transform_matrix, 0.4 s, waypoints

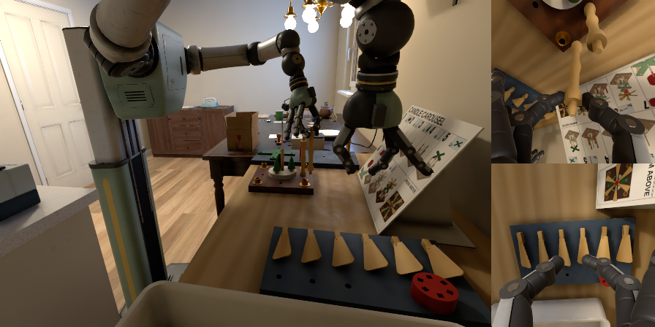R 595 -411 202, 3 15 -99, 98 -20 0, 21, tips 0 -20 145, 23 100 132, 0 19 147, -23 99 132. L 575 -60 202, 21 -35 -91, 84 55 -2, 17, tips 0 18 145, 23 -86 141, 0 -16 147, -23 -86 141. Base. Camera 389 -868 371, -4 95 -32, 100 3 -5
right matrix: 0.195 0.981 0.026 0.595 0.969 -0.196 0.147 -0.411 0.149 -0.004 -0.989 0.202; gripper: 0.021; thumb: 0.000 -0.020 0.145; index: 0.023 0.100 0.132; middle: 0.000 0.019 0.147; ring: -0.023 0.099 0.132
left matrix: -0.507 0.836 0.211 0.575 0.760 0.549 -0.346 -0.060 -0.405 -0.016 -0.914 0.202; gripper: 0.017; thumb: 0.000 0.018 0.145; index: 0.023 -0.086 0.141; middle: 0.000 -0.016 0.147; ring: -0.023 -0.086 0.141
base: 0.000 0.000 0.000

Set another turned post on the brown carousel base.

right matrix: 0.195 0.981 0.026 0.595 0.970 -0.196 0.147 -0.410 0.149 -0.003 -0.989 0.203; thumb: 0.000 -0.021 0.145; index: 0.023 0.103 0.129; middle: 0.000 0.018 0.147; ring: -0.023 0.103 0.129
left matrix: -0.515 0.830 0.213 0.486 0.756 0.557 -0.345 -0.064 -0.405 -0.016 -0.914 0.197; gripper: 0.002; thumb: 0.000 0.012 0.142; index: 0.023 -0.087 0.141; middle: 0.000 -0.006 0.143; ring: -0.023 -0.087 0.141
